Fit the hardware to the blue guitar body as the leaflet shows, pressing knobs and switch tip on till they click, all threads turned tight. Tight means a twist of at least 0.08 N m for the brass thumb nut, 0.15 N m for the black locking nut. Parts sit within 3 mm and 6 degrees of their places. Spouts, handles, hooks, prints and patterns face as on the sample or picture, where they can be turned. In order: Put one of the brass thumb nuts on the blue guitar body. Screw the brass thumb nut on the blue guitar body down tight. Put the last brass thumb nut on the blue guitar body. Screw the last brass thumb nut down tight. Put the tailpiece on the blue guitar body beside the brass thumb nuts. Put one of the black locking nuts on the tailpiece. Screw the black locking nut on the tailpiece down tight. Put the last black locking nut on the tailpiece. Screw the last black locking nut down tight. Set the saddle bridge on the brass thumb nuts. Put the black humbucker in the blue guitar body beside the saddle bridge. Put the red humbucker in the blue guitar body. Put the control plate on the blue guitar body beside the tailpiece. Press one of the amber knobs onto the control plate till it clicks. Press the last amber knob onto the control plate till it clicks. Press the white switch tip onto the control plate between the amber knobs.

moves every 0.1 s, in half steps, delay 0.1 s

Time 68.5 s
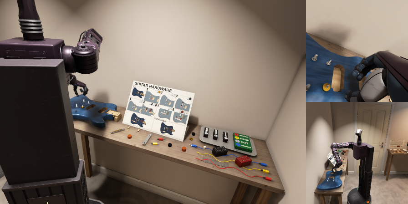C526 R384625508500600500569500573028t513519604i520560605m505560605r492534556l482533550e414533499

R520500452501458498500
R518500451500460500500
R517500455500458500500e506486500
R512500471498442499500e529498504
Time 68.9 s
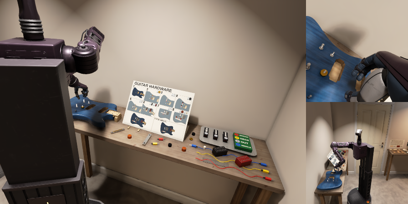C526 R388625500500600501549499587028t513519604i520560605m505560605r492534556l482533550e416532500

R505500487498424499500e566512508
R502500496500416500500e579510508
R501500498500420500500e579506503
R499498497500446500500
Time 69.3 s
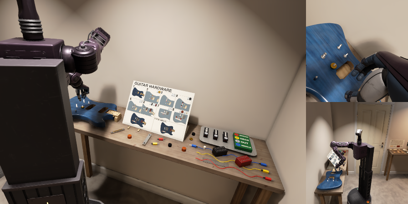C526 R390625497500600500497500600028t513519604i520560605m505560605r492534556l482533550e429533500

R496498498500476500500
hold
hold
hold
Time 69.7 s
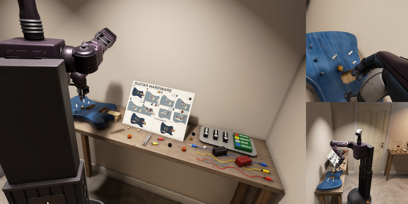C526 R389625497500600500480500598028t513519604i520560605m505560605r492534556l482533550e432532500

R501500498
hold
B501499496
B502497488
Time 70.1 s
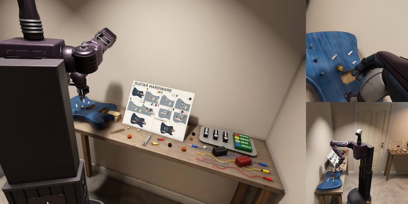C526 R390625497500600500480500598028t513519604i520560605m505560605r492534556l482533550e432533500

B503494479
B505492471
B507490463
B508488454
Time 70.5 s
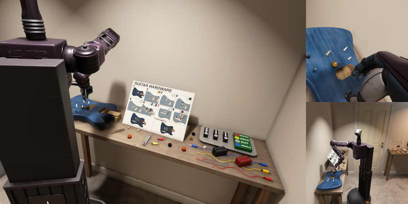C526 R398625499500600500487500599028t513519604i520560605m505560605r492534556l482533550e443533499

B509486447
B510484440
B511482434
B511480428
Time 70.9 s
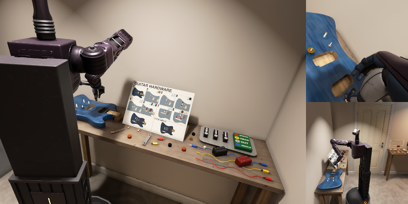C526 R419625501500600500503500600028t513519604i520560605m505560605r492534556l482533550e465533494

B512479425
B513478421
B513477417
B513477414
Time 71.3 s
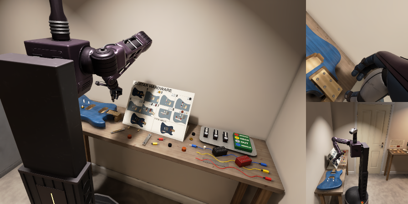C526 R444625500500600500521500598028t513519604i520560605m505560605r492534556l482533550e485533486

B514476413
B514476413
B514476412
B513477414
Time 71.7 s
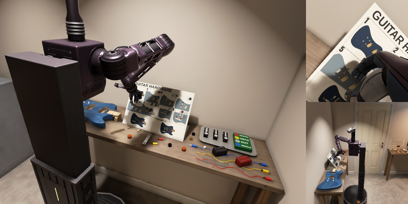C526 R480625489500600500548500588028t513519604i520560605m505560605r492534556l482533550e518533461

B513477416
B513478420
B512479424
B512480428
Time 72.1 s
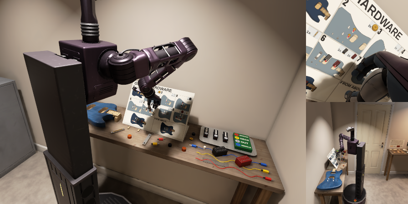C526 R507625472500600500567500574028t513519604i520560605m505560605r492534556l482533550e537533437

B511482433
B510484439
B509486446
B508487454
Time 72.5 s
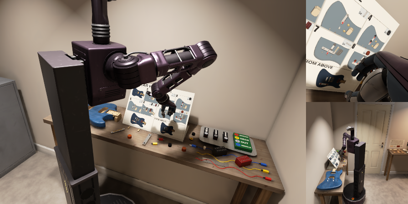C526 R526625454500600500580500560028t513519604i520560605m505560605r492534556l482533550e548533415

B507490462
B505492469
B504494478
B502496487
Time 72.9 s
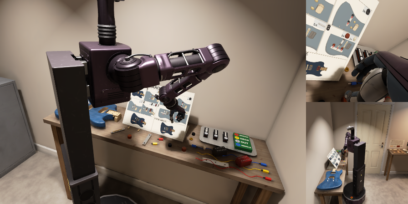C526 R534625444500600500585500552028t513519604i520560605m505560605r492534556l482533550e551533406

hold
hold
hold
hold
